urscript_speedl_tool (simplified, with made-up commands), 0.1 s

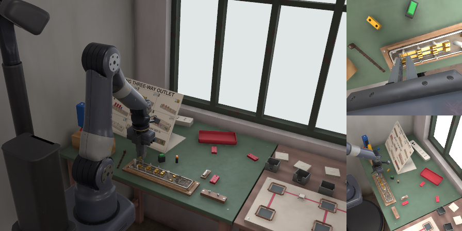R -111 812 1241, 0 100 -1, 87 0 -49, 11. Base. Camera 882, 1 45 89, 100 -3 0

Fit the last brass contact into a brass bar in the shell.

speedl(in_tool([0.000, 0.003, 0.027, 0.00, 0.00, 0.00]), a=5)
rq_move(255)
set_base([0.000, 0.000, 0.00])
